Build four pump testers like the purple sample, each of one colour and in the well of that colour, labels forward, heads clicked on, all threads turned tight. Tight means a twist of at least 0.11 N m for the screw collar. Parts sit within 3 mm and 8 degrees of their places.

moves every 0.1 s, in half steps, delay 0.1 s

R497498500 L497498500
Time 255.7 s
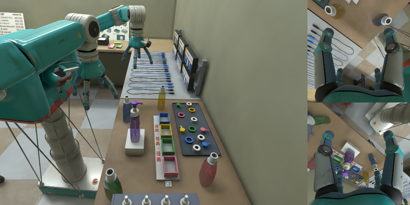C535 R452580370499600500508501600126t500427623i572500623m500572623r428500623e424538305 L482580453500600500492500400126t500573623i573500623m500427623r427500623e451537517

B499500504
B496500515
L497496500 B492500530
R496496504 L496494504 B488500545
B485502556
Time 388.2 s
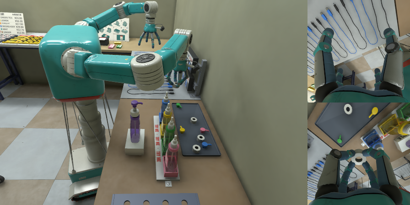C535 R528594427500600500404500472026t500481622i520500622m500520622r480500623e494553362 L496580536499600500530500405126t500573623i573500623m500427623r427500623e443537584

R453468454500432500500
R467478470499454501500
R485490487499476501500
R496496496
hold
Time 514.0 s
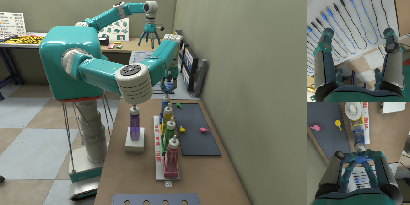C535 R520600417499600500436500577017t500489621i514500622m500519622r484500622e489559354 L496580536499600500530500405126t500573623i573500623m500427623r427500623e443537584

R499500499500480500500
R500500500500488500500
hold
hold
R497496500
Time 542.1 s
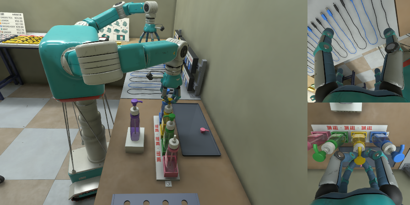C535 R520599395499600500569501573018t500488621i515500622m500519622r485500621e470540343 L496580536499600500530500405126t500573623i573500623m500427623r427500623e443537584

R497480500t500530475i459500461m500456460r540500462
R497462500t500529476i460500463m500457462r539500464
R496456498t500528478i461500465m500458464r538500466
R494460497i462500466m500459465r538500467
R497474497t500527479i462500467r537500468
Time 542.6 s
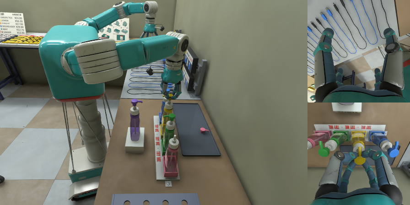C535 R519592394499600500569501573018t500488621i515500622m500519623r485500621e469538343 L496580536499600500530500405126t500573623i573500623m500427623r427500623e443537584

Rm500459466r537500469
hold
Rt500527480i463500468m500460467
R497500500t500529477i461500463m500457462r539500464
R497512500t500531475i459500460m500456458r541500461
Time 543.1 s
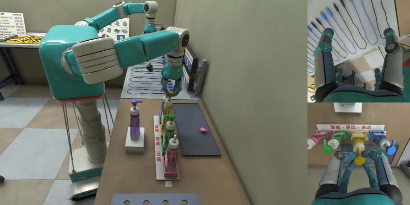C535 R519590394499600500569501573018t500488622i515500622m500519623r484500622e469538343 L496580536499600500530500405126t500573623i573500623m500427623r427500623e443537584

R499526499t500531474i459500459m500455457r541500460
R499532499
R499532501
R499530501
R499530499
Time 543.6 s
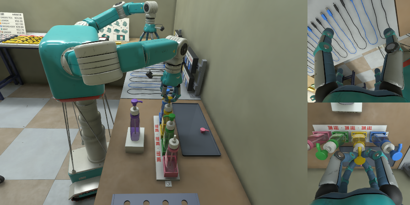C535 R520599394499600500569501573018t500488621i515500622m500519623r484500622e470540343 L496580536499600500530500405126t500573623i573500623m500427623r427500623e443537584

R499526499
R497522500
R497524500500500500500
R499530499
R497532497
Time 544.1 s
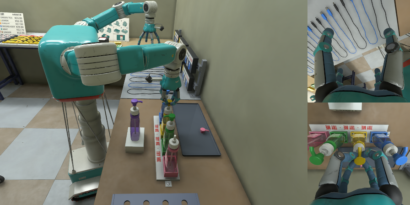C535 R520601395501600501569499573018t500488621i515500621m500519622r484500621e470541343 L495580537500600500530500405126t500573623i573500623m500427623r427500623e443537584

R497528497
R499518499
R499506499
R499498499
R499490499
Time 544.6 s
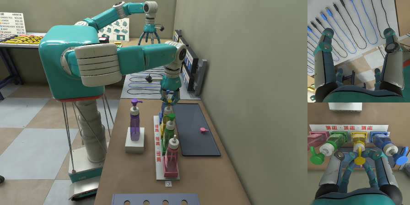C535 R520601394500600500569500573018t500488621i515500622m500519623r484500621e469541342 L496580536499600500530500405126t500573623i573500623m500427623r427500623e443537584

R497484500
R499482501
hold
hold
hold
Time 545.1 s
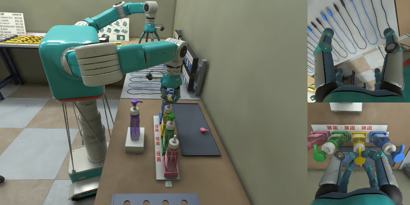C535 R520599394499600500569500573018t500488621i515500622m500519623r484500621e469540343 L496580536499600500530500405126t500573623i573500623m500427623r427500623e443537584

R499506499
R497514500
R497520500
R499520499
R499526499e503498503
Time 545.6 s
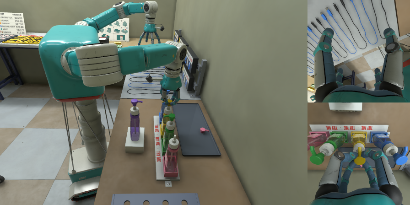C535 R520601394500600500569500573018t500488621i515500621m500519623r484500621e470541343 L496580537500600500530500405126t500573623i573500623m500427623r427500623e443537584

R499532499
R499532499
hold
R497520497
R497508497
R499498499
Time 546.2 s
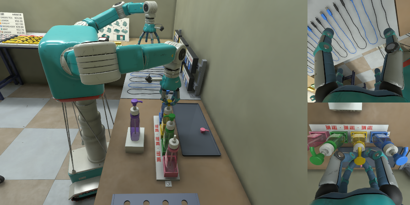C535 R519601394500600501569499573018t500488621i515500621m500519623r484500621e469540343 L496580536499600500530500405126t500573623i573500623m500427623r427500623e443537584

R497488500
R497484500
R499484499
R499490499
hold
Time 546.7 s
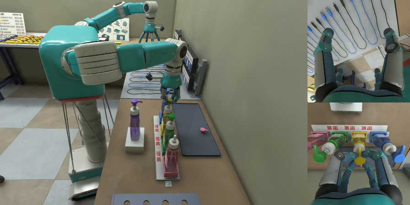C535 R519599394499600500569500573018t500488621i515500622m500519623r484500621e469540343 L496580536499600500530500405126t500573623i573500623m500427623r427500623e443537584

hold
R499506501
R499514501
R499512499
hold
hold
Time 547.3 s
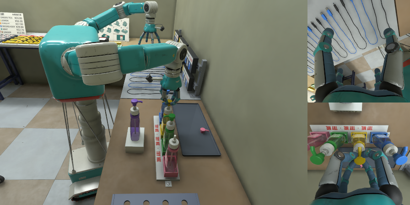C535 R520601394499600500569500573018t500488621i515500622m500519623r484500621e469540343 L496580536499600500530500405126t500573623i573500623m500427623r427500623e443537584

hold
Rt500525482i465500472m500462471r535500472
Rt500509495i486500493m500484493r514500493
Rt500499500i501500500m500500501r499500500
Rt500498500i501500500m500502500r499500500
Rt500498500i502500500m500503500r498500500
Rt500497499i503500499m500504499r497500499
Rt500489500i509500500m500508499r491500500
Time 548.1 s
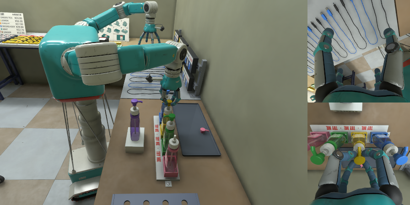C535 R519601394499600500569500573025t500483622i519500622m500522623r481500622e469540343 L496580536499600500530500405126t500573623i573500623m500427623r427500623e443537584

Ri509500501m500506500r490500501
Rt500492501m500503500r494500501
Rt500497501i503500501
R499494501
R499472501
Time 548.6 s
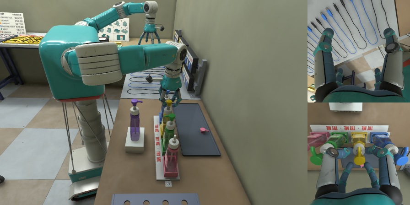C535 R519601394499600500569500573041t500473623i527500623m500527623r473500623e470540343 L496580536499600500530500405126t500573623i573500623m500427623r427500623e443537584

R501452501
R518458502500502500500
R542478505500504500500
R573492512500506500500
R593504516500506500500e561494552
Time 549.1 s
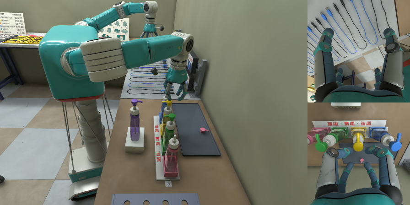C535 R529594396499600500571500571041t500473623i527500623m500527623r473500623e475539348 L496580536499600500530500405126t500573623i573500623m500427623r427500623e443537584

R584522515500504500500
R565540511500504497500
R561566507500506497500
R565584509500506500500
R569592510500506500500
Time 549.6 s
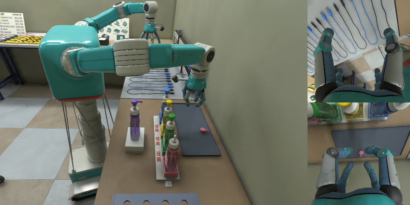C535 R549608399499600501574501567041t500473623i527500623m500527623r473500623e490543360 L496580536499600500530500405126t500573623i573500623m500427623r427500623e443537584

R569594510499506499500
R566592510500506497500e547552560
R560586510500506497500
R546566506499506499500
R531544504
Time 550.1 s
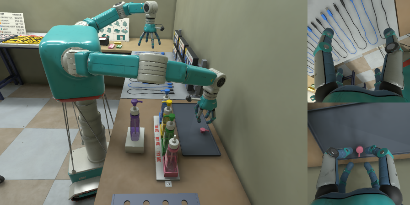C535 R567632402499600500578501563041t500473623i527500623m500527623r473500623e503558376 L496580536499600500530500405126t500573623i573500623m500427623r427500623e443537584

R514518503501502499500
R501502501
hold
hold
R499514499
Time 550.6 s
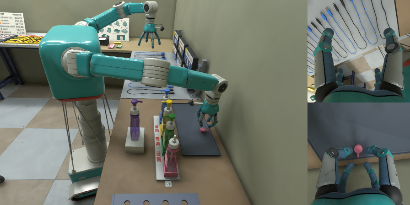C535 R569635402499600501579500562041t500473623i527500623m500527623r473500623e504561378 L496580536499600500530500405126t500573623i573500623m500427623r427500623e443537584

R497532497
R497538497
R499534499
R499530501
R499526501
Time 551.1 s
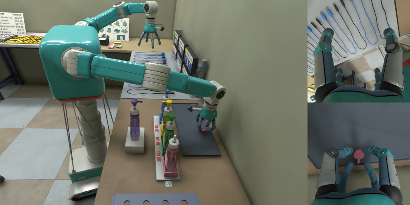C535 R569645402499600501579500562041t500473623i527500623m500527623r473500623e504567380 L496580536499600500530500405126t500573623i573500623m500427623r427500623e443537584

R499512499
hold
R497496500
hold
Rt500504500i495500500m500497500r503500500
Rt500505500m500496500r504500500
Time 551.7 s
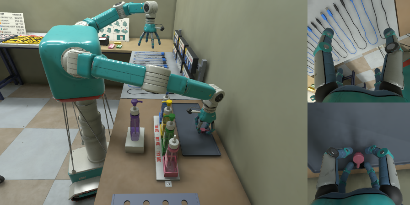C535 R569647402499600501579500562041t500473623i527500623m500527623r473500623e505568380 L496580536499600500530500405126t500573623i573500623m500427623r427500623e443537584

Rt500505500i494500500m500496500r504500500
Rt500505500i494500499m500496500r504500500
Rt500505500i494500499m500496500r504500500
Rt500505500i495500500m500496500r504500500
Rt500505500i496500500m500496500r504500500
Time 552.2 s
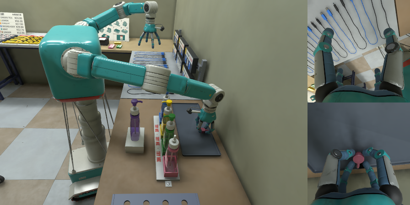C535 R569647402499600501579500562027t500481623i519500623m500521623r479500623e505568380 L496580536499600500530500405126t500573623i573500623m500427623r427500623e443537584

Rt500505500i496500500m500496500r504500500
Rt500501500i495500500m500498500r505500500
Rt500510495i484500492m500484493r515500493
Rt500521486i470500479m500470480r529500480
Rt500528479i462500466m500462468r538500468
R499494499i463500467
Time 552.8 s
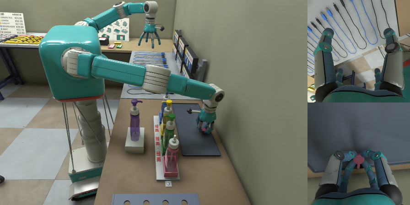C535 R569647402499600501579500562019t500486622i515500623m500518622r483500622e505568380 L496580536499600500530500405126t500573623i573500623m500427623r427500623e443537584

R496472496499508499500i464500468m500463470
R491448490499522499500t500525481i465500469e492458480
R476428471500552500500e482442460
R462416456503582500500e466430439
R453410445501598499500
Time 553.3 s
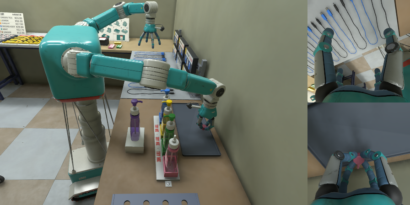C535 R565635398499600500593500537018t500487622i514500622m500518622r483500622e500556371 L496580537499600500530500405126t500573623i573500623m500427623r427500623e443537584

R449412441500604500500
R449414441501606501500
R450412443501606501500
R449412441500604500500
R448414440500604500500e439466450
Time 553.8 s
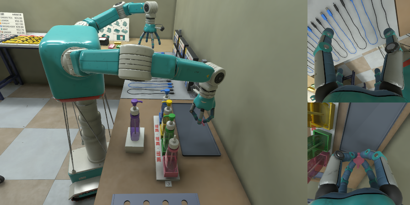C535 R552612382500600501583501444018t500487622i514500622m500518622r483500622e484542354 L496580536499600500530501405126t500573623i573500623m500427623r427500623e443537584

R446418438501606501500e436472453
R443424435501606501500e434484455
R440438428500604500500
R434454422500602500500
R430472418501602501500t500525482i465501470m499463469r537501469
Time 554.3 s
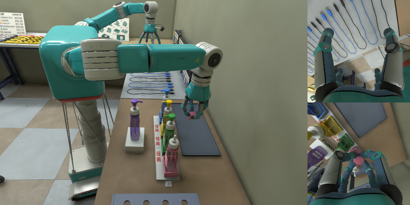C535 R536593364500600501499501400018t500487622i514500622m500518622r483500622e465540340 L496580536499600500530500405126t500573623i573500623m500427623r427500623e443537584

R431486422501596501500
R448494440499574501500
R465496462499548501500
R482498481500524500500
R493498493500508500500
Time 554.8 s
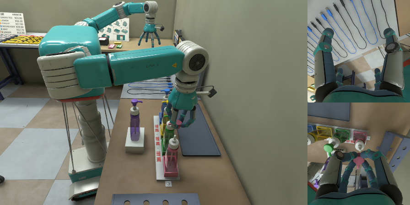C535 R522590348500600501437500423018t500487622i514500622m500518622r483500622e452544334 L496580536499600500530500405126t500573623i573500623m500427623r427500623e443537584

hold
hold
R501518501500498500500t500527479i462501465m499460463r540501463
R503538503500496500500t500529477i460501461m499458459r542501459
R501538501t500529476i460501460m499458458r542501458
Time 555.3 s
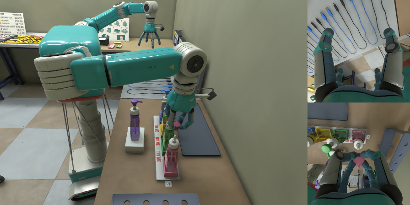C535 R522593348500600501436500423018t500487622i514500622m500518622r483500622e452544334 L496580536499600500530500405126t500573623i573500623m500427623r427500623e443537584

R500528500500498500500i460501460m499458458r542501458
R499522501i460501460m499458458r542501458
R499522501i460501460m499458458r542501458
R499522499
R499526499
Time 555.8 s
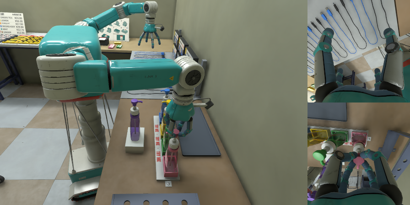C535 R523600348500600501437500422018t500487621i513500622m500518622r483500622e452544334 L496580537499600500530500405126t500573623i573500623m500427623r427500623e443537584

R499530499i460501461m499458460r542501459
R497534497t500530475i460500459r542500460
hold
R497526497
R499516496
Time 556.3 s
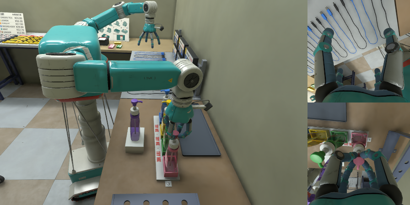C535 R523601349501600500437501422018t500487621i513500621m500518621r483500622e452545334 L495580537500600500530500405126t500573623i573500623m500427623r427500623e443537584

R497506497
R499496499
R499488499
R497484500
R497484500
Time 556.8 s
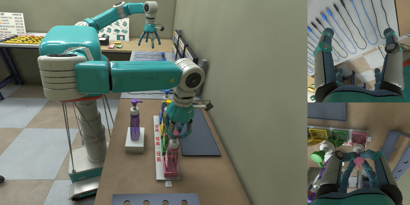C535 R523600348499600501437500422017t500487621i513500621m500518622r483500622e452545334 L496580536499600500530500405126t500573623i573500623m500427623r427500623e443537584

hold
R500494500
hold
hold
R499506499
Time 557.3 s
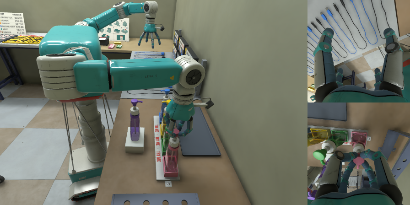C535 R523599348499600501437500422017t500487621i513500621m500518622r483500622e452544334 L496580536499600500530500405126t500573623i573500623m500427623r427500623e443537584

R499514499
R499510499
R500502500
hold
hold
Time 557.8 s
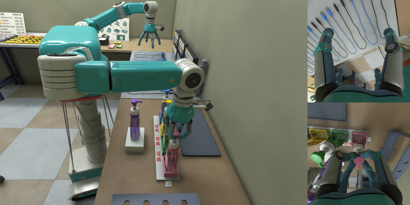C535 R523601348499600501437500422020t500485622i515500622m500519622r481500623e452544334 L496580536499600500530500405126t500573623i573500623m500427623r427500623e443537584

Rt500524483i466500472m500464473r535500473
Rt500509495i486500493m500486493r514500493
Rt500499500i501500500m500500501r500500501
Rt500498500i502500500m500502500r499500500
Rt500497500i502500500m500502500r498500500
R497500500t500497499i503500499m500503499r497500499
Rt500491500i510500500m500508500r492500500
Rt500492501i510500500
Rt500493502i507500501m500504501r496500501
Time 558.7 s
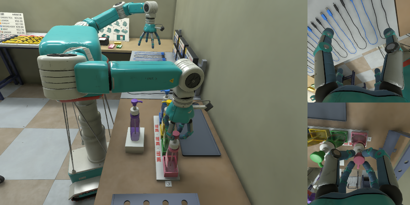C535 R523601348499600501437500422036t500477622i523500622m500526622r475500623e452545334 L496580536499600500530500405126t500573623i573500623m500427623r427500623e443537584

hold
R499494499
R499472499500498500500
R498452504500496500500
R492456524500488500500
